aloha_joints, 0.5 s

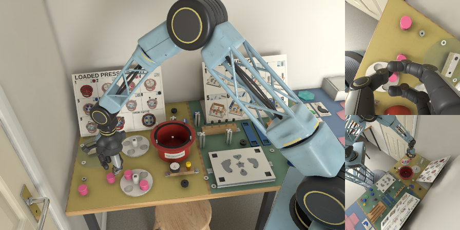R joints 10 48 16 96 -17 33 39, 789 26 88, 8 5 -100, 90 -43 6, 44, tips 0 -35 176, 30 -20 143, 0 33 178, -30 -20 143. Torso joints 560. Camera 137 536 974, 43 -64 -64, -85 -53 -4
[0.181, 0.845, 0.279, 1.676, -0.295, 0.574, 0.682, 0.29, 0.000, -0.035, 0.176, 0.030, -0.020, 0.143, 0.000, 0.033, 0.178, -0.030, -0.020, 0.143, 0.560]

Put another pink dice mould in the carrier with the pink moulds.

[0.131, 0.934, 0.242, 1.642, -0.305, 0.511, 0.709, 0.29, 0.000, -0.035, 0.176, 0.030, -0.020, 0.144, 0.000, 0.033, 0.178, -0.030, -0.020, 0.142, 0.560]
